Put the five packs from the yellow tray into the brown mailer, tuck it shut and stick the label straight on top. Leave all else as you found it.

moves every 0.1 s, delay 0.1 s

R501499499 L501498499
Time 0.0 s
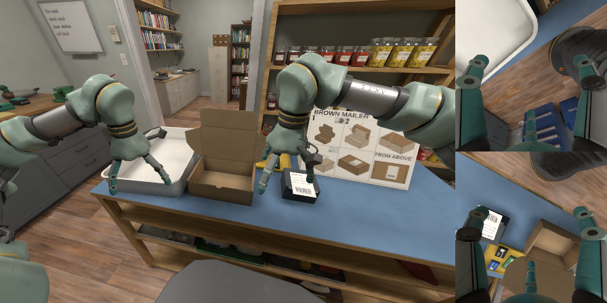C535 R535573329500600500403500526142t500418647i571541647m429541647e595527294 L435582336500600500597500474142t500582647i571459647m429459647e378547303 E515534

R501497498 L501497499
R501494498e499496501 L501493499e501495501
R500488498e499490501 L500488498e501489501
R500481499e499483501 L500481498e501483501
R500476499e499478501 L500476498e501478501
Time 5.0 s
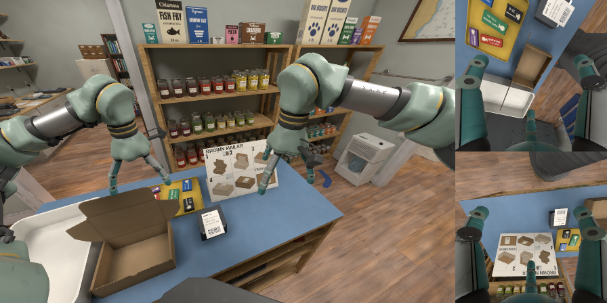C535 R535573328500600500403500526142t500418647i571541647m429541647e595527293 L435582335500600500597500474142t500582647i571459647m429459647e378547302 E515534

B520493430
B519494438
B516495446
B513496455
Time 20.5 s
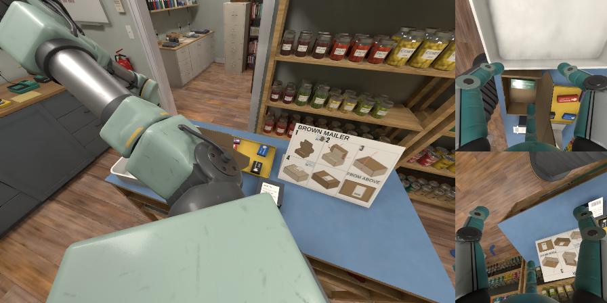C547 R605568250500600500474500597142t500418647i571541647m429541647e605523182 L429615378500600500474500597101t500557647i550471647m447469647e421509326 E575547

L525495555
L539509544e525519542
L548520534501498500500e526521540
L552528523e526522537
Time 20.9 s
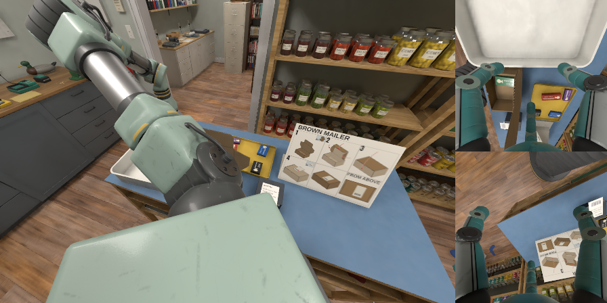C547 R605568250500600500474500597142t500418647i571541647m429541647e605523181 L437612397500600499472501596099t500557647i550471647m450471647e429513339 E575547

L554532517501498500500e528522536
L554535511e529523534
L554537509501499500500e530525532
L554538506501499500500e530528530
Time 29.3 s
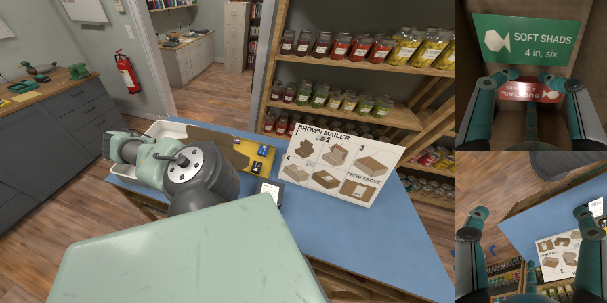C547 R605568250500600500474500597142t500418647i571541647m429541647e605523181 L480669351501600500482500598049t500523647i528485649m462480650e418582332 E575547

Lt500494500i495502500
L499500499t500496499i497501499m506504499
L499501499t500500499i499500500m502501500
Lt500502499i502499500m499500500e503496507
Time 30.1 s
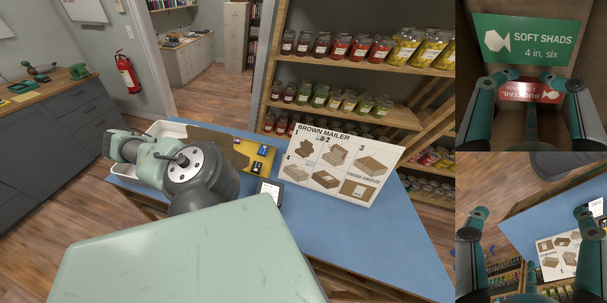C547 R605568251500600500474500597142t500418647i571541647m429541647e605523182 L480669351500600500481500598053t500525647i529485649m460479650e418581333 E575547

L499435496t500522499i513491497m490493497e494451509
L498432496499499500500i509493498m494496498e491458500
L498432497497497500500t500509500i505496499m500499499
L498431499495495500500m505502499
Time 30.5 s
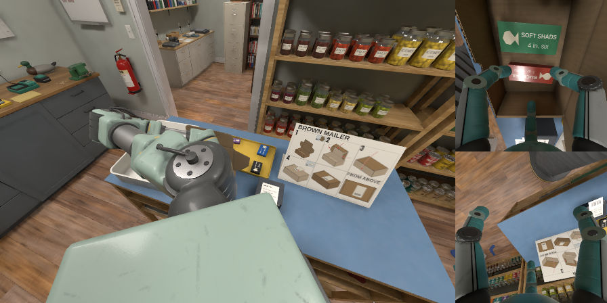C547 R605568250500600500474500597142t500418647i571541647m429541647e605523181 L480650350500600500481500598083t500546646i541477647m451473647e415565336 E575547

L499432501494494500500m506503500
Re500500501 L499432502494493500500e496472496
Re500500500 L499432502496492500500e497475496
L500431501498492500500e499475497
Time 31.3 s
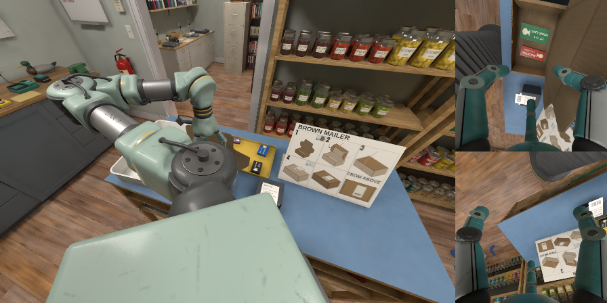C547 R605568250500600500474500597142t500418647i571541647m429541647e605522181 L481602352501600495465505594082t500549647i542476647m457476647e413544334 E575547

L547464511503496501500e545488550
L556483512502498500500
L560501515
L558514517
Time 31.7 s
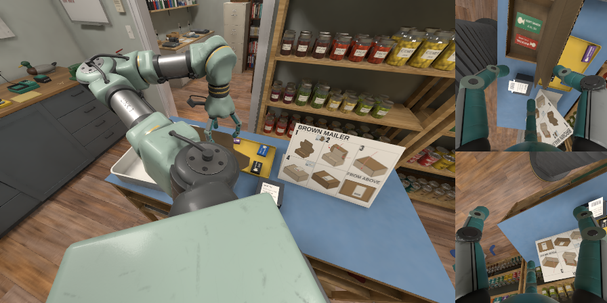C547 R605568250500600500474500597142t500418647i571541647m429541647e605523181 L496588356500600499460500592082t500549647i542476647m457476647e427539349 E575547

L554525521501500500500
L548532524501499500500
L543537527501498500500
L539540529501497499500
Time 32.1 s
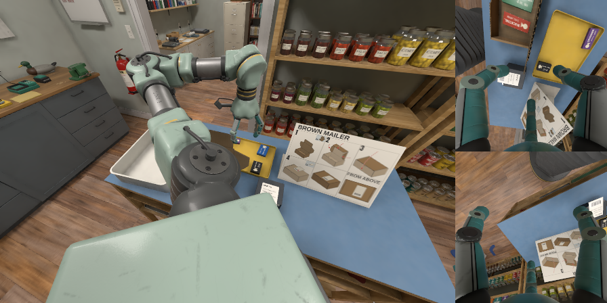C547 R605568250500600500474500597142t500418647i571541647m429541647e604523181 L516596363499600500459500591082t500549647i542476647m457476647e445542363 E575547

L535542531501497499500
L532544533501497499500
L529545534501497499500
L528547534501496499500
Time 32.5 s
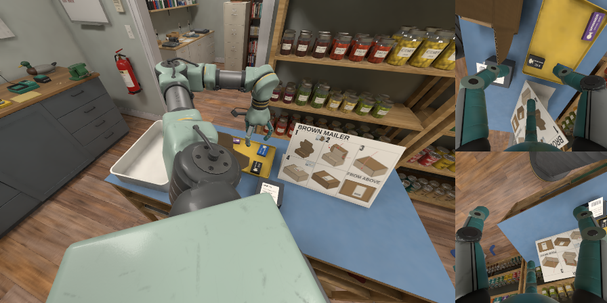C547 R605568250500600500474500597142t500418647i571541647m429541647e604523181 L529611375500600500456500590082t500549647i542476647m457476647e459547369 E575547

L526547535501496499500
L524548535501496500500
L523548535501496500500
L522548535501495500500
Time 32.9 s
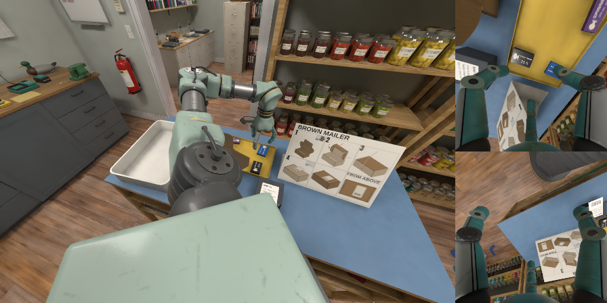C547 R604568250500600500474500597142t500418647i571541647m429541647e604523181 L539629387500600500452500588082t500549647i542476647m457476647e472554373 E575547

L522548535501495499500
L522548536501496499500e548528499
L523548536501496499500
L521542533501496499500
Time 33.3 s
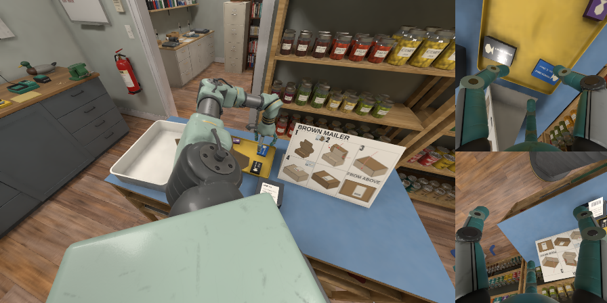C547 R604568250500600500474500597142t500418647i571541647m429541647e604523180 L548647400499600499447500585082t500549647i542476647m457476647e487563374 E575547

L513527520
hold
hold
hold
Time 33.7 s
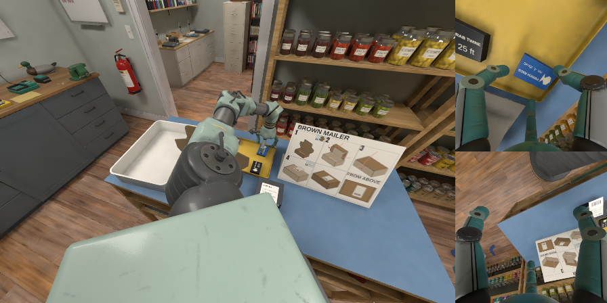C547 R604568250500600500474500597142t500418647i571541647m429541647e603523180 L553659408500600499444501583082t500549647i542476647m457476647e499571371 E575547

hold
hold
L499511501
L498524501500501500500
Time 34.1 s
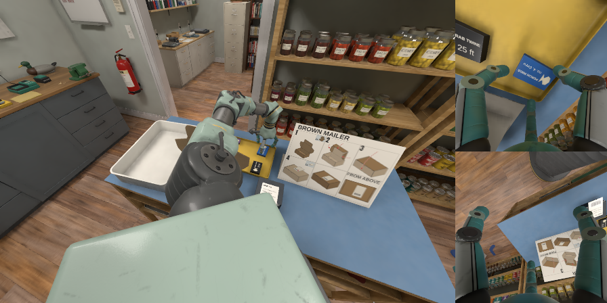C547 R604568250500600500474500597142t500418647i571541647m429541647e604523181 L553659409500600500444500583082t500549647i542476647m457476647e500571372 E575547

L497529501
L498523499
L498512499501500500500
L499504498
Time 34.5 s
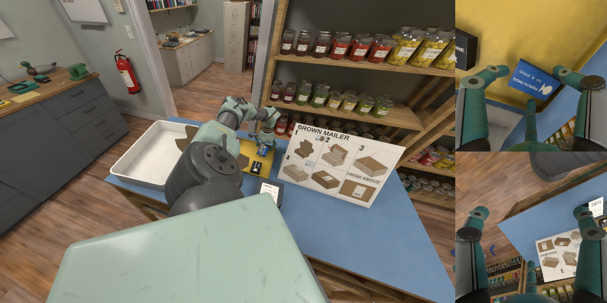C547 R604568250500600500474500597142t500418647i571541647m429541647e604523180 L553668410500600500445500583082t500549647i542476647m457476647e503577369 E575547

hold
hold
hold
Lt500489500i492505500m508505500
Lt500492502m506503501
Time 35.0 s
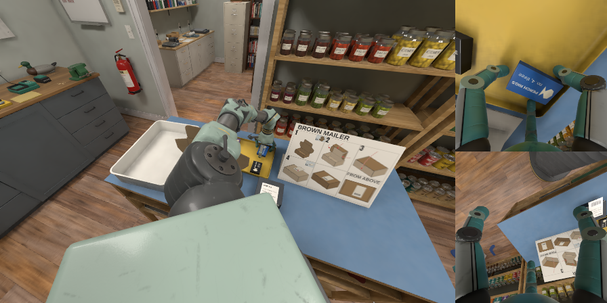C547 R604568250500600500474500597142t500418647i571541647m429541647e604523180 L553670410500600500445500583082t500549647i542476647m457476647e504578369 E575547

Lt500492501
Lt500492501m504502502
Lt500490500m504502502
L498499498t500490500m505502502
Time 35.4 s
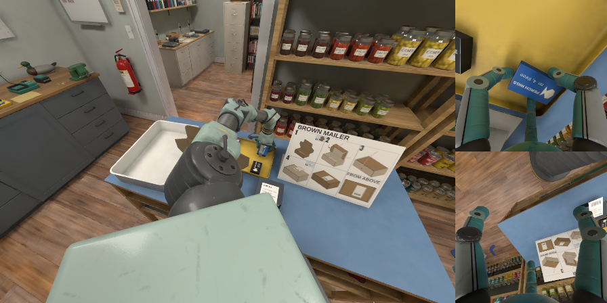C547 R604568250500600500474500597142t500418647i571541647m429541647e604523181 L553669410500600500445500583066t500539648i535480647m462478648e504578369 E575547

Lt500489499m506503500
Lt500489499i498501500
Li497501499
Lt500492499i496502499m505504500
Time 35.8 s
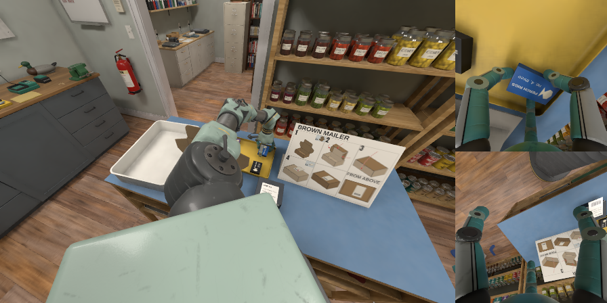C547 R604568250500600500474500597142t500418647i571541647m429541647e604523181 L553669410501600500445500583062t500532649i535479647m463477650e503577370 E575547

Lt500493498i496504498
Li496505498m506505500
Lt500494498i496506498
L499497497
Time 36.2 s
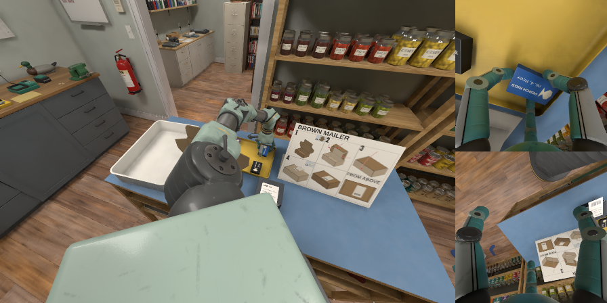C547 R604568250500600500474500597142t500418647i571541647m429541647e604523181 L553669410501600501445500583061t500531649i534479646m462477650e503577370 E575547

L500478497
L499458495
L498447484500499500500i500497502
L495451468500498500500i498496502
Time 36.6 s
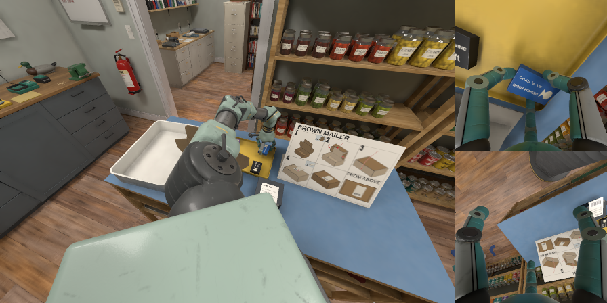C547 R604568250500600500474500597142t500418647i571541647m429541647e604523180 L553663409500600500445500583060t500531649i534482645m462476650e500574371 E575547

L494463451500497500500t500495499i497495502m506505500
L493473441500496500500i497497501
L493480436499496500500t500496499i499499500
L493482434499495500500i501503499m506505499
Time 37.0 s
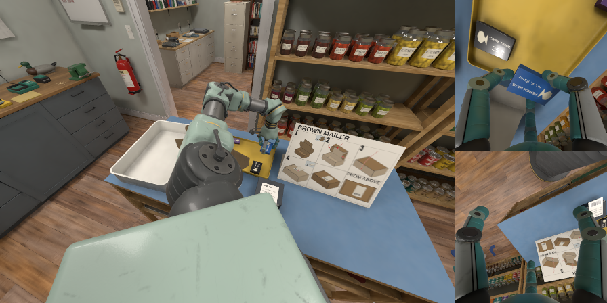C547 R604568250500600500474500597142t500418647i571541647m429541647e604523180 L551649395500600501442499581061t500530648i533477648m461475651e488564374 E575547

L493483434499495500500
L493483433499495500500
L493485433499496501500
L494487433499496501500
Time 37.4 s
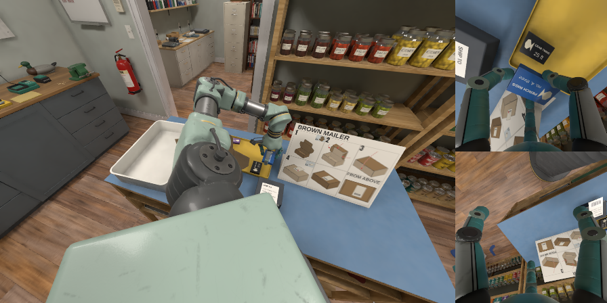C547 R604568250500600500474500597142t500418647i571541647m429541647e604523181 L549643372501600501437500578061t500530649i534479647m462475650e482561374 E575547

L495491433499496500500
L493495434499495500500
L483501440499495500500
L471505449
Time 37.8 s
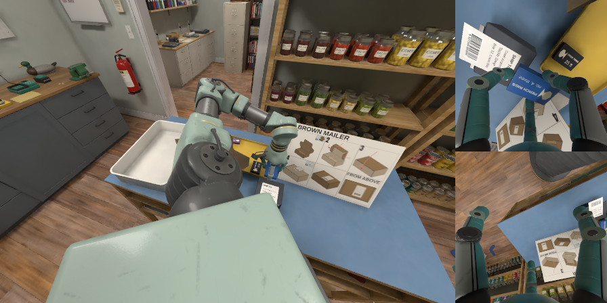C547 R604568250500600500474500597142t500418647i571541647m429541647e604523181 L547640349500600501433500574061t500530649i534479647m462475650e484562374 E575547

L454506468499498501500
L442504486497499502500
L435503502495500503500
L433502509493501503500
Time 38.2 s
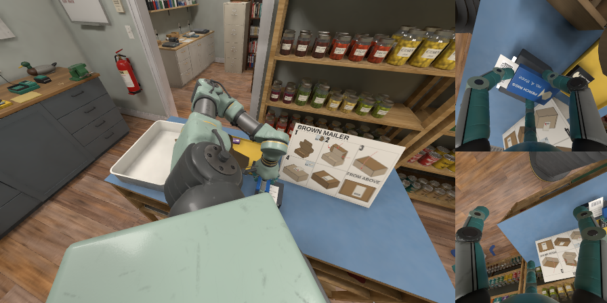C547 R604568250500600500474500597142t500418647i571541647m429541647e604523181 L533642336499600499431500572061t500530649i534479647m462475650e478561373 E575547

L434501513493501502500e442460486
L435500515495501500500
L436500516498501498500
L435500517501502497500
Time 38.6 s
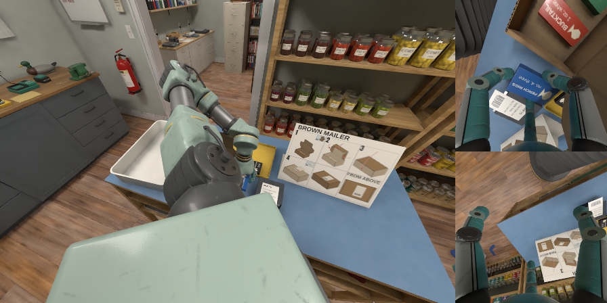C547 R605568250500600500474500597142t500418647i571541647m429541647e604523181 L510643340497600492431504573061t500530649i534479647m462475650e458547369 E575547

L435500517504502497500
L435500518506502498500
L435500517507502499500
L436501517506502500500
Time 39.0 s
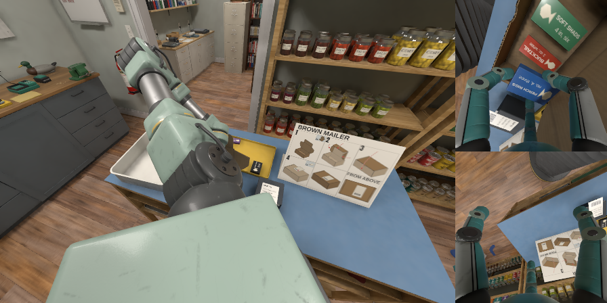C547 R605568250500600500474500597142t500418647i571541647m429541647e604523181 L487644346500600495433504574061t500530649i534479647m462475650e441532359 E575547

L441510517
L449522515
L467538511
L484547507
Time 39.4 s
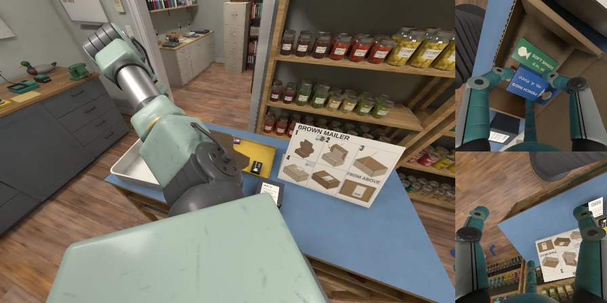C547 R605568250500600500474500597142t500418647i571541647m429541647e605523181 L466647353501600500434500576061t500530649i534479647m462475650e434526351 E575547

L497544503
L500533501
L500517499
hold
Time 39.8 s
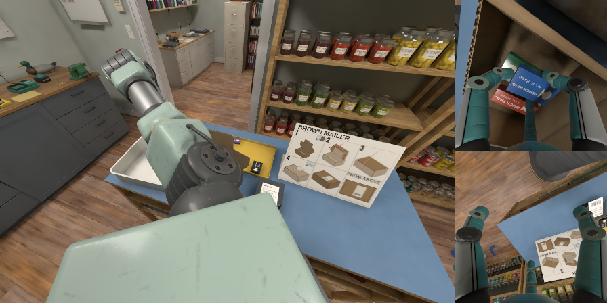C547 R605568250500600500474500597142t500418647i571541647m429541647e605523181 L462663355501600500434501576061t500530649i534479647m462475650e434539355 E575547

L499500498
hold
L500499499500501501500
hold
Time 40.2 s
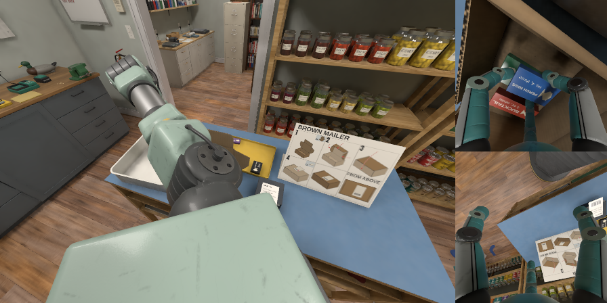C547 R605568250500600500474500597142t500418647i571541647m429541647e605523181 L462665355500600500434500575061t500530649i534480647m462475650e434541356 E575547

hold
L499500499t500497500m504504500
L499501499t500499500m501501500
L499500499t500501500i501500500m499500500
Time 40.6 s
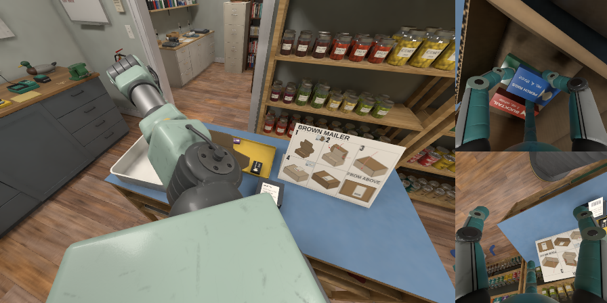C547 R605568250500600500474500597142t500418647i571541647m429541647e604523181 L462665355500600500435500576061t500530649i534480647m462475650e435541356 E575547

L500495499t500502500i502499500m498499500
L499476498t500504499i504498500m497499499
L500455496500499499500t500504499i505497500m496498499e497459488
L507443493t500515498i510494500m493498498
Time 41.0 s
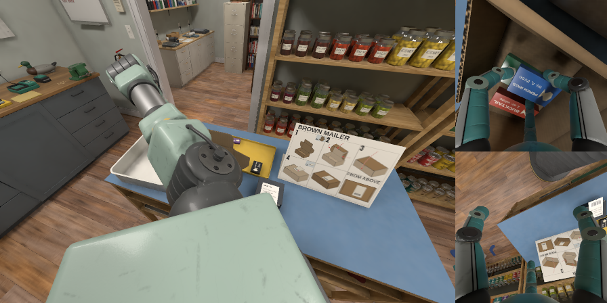C547 R605568250500600500474500597142t500418647i571541647m429541647e605523181 L462663355500600500435500576065t500533649i536479647m460473650e435539355 E575547

L520446490500498499500t500517499i512493500m493498498
L538463486500496500500t500513499i508496500m498501498
L552481484499495500500i502499499m502503498
L560494483497494500500i497502500
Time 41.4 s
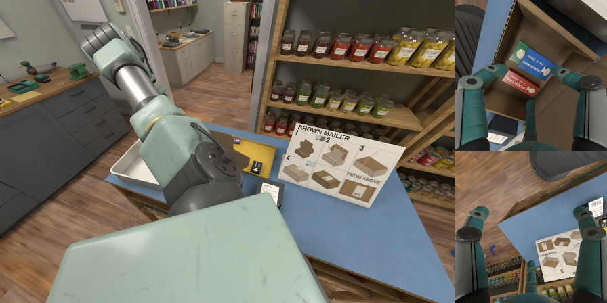C547 R605568250500600500474500597142t500418647i571541647m429541647e605523181 L468645353500600500433500574088t500549647i547473647m454472648e434525351 E575547

L562499483495494500500i496503500
L563500482495493501500t500499500i497502500
L563499481496494501500
L563498481498494502500
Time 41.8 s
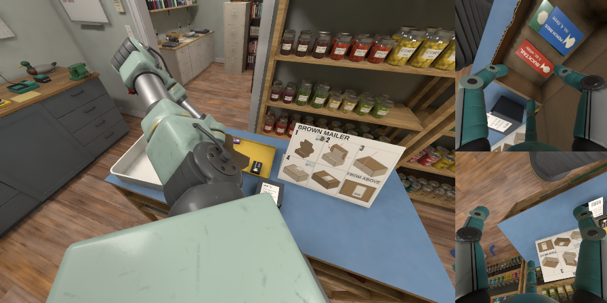C547 R605568250500600500474500597142t500418647i571541647m429541647e604523181 L490644347499600495428503569084t500550647i544475647m457475647e442535359 E575547

L562498482500494501500
L563497484503493501500
L563496486505493499500
L563494489505492498500
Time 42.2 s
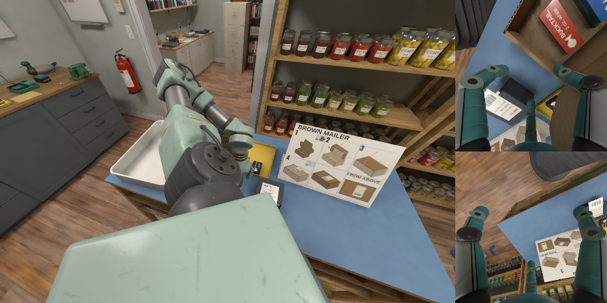C547 R605568250500600500474500597142t500418647i571541647m429541647e604523181 L513644341498600494422502563083t500549647i543475647m457475647e459549369 E575547

L563492492504492498500
L561487500503491499500
L558483509502490499500
L544481526501488499500
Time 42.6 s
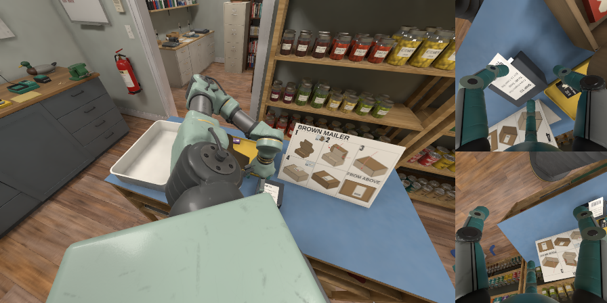C547 R604568250500600500474500597142t500418647i571541647m429541647e604523181 L535642338499600499416500555083t500549647i543475647m457475647e479560373 E575547

L527482541500486499500
L506489553500485500500
L491497559500484500500
L481506560501484500500
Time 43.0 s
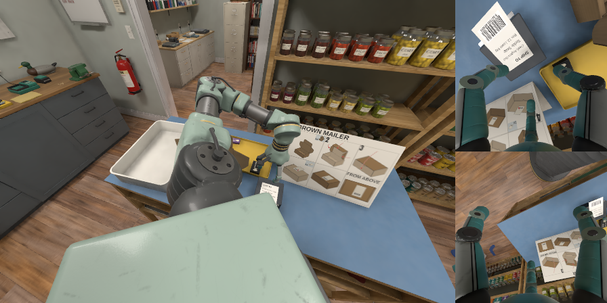C547 R604568250500600500474500597142t500418647i571541647m429541647e604522181 L547636351500600500408500540083t500549647i543475647m457475647e482560374 E575547

L476510559501484499500
L474512556501485499500
L472514555501485500500
L470515554501486500500
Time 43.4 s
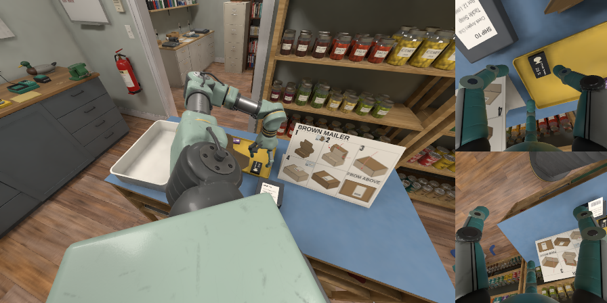C547 R604568250500600500474500597142t500418647i571541647m429541647e604523181 L540639372500600500402500522083t500549647i543475647m457475647e474556373 E575547

L469516554500486500500
L467517553500486500500
L467517552501485500500
L467517552501485500500
